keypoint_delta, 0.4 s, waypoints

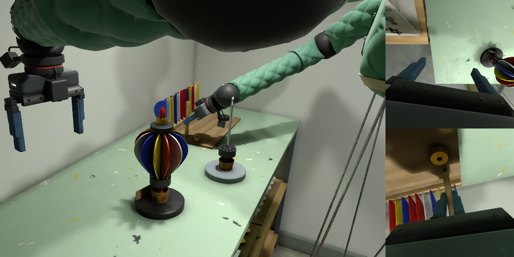R 7 463 1306, -69 64 34, -44 0 -90, 15. L -255 256 599, 1 100 0, 61 0 80, 110. Base. Camera 547, 2 35 93, 100 -6 0

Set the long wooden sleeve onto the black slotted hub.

R539370434473500436497500459 L500500500500500500500499500
